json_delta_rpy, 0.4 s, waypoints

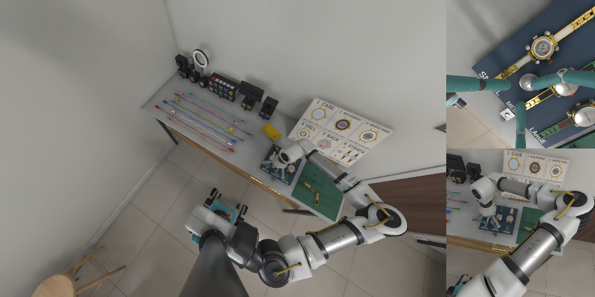R 487 -139 8, 0 0 -100, 35 -94 0, 32, tips 0 -22 167, 20 11 167, -19 11 167. Base. Camera 137 20 951, 31 18 -93, 49 -87 -1

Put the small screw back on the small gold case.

{"arm": {"position": {"x": 11.1, "y": -1.5, "z": 3.4}, "rotation": {"roll": 0.1, "pitch": 0.1, "yaw": -1.6}, "thumb": {"thumb_x": 0.0, "thumb_y": 0.0, "thumb_z": -0.1}, "index": {"index_x": 0.1, "index_y": 0.0, "index_z": -0.1}, "middle": {"middle_x": -0.1, "middle_y": 0.1, "middle_z": -0.1}}, "base": {"forward": 0.0, "left": 0.1, "turn_left": 0.0}}
